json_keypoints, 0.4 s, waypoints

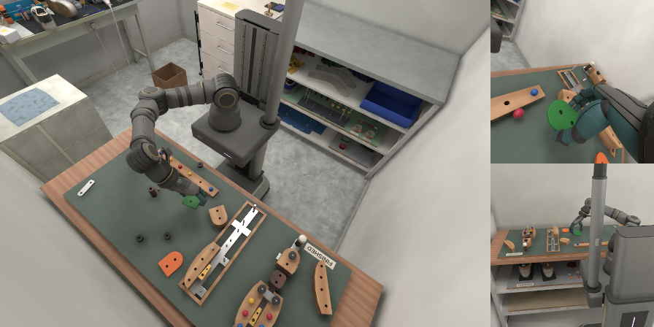R 434 176 90, -3 1 -100, -30 95 2, 48, tips 13 7 104, 17 68 105, 3 68 105. Base. Camera 629 472 773, -49 -29 -82, -59 80 7
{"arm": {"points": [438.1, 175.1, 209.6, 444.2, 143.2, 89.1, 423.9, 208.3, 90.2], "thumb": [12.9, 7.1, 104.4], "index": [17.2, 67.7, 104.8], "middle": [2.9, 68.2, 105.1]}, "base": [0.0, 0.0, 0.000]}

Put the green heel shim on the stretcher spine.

{"arm": {"points": [414.0, 295.3, 224.2, 412.4, 270.5, 103.8, 407.5, 324.0, 104.8], "thumb": [13.2, 18.5, 103.6], "index": [17.0, 60.7, 104.0], "middle": [3.1, 64.8, 104.5]}, "base": [0.0, -0.2, 0.000]}
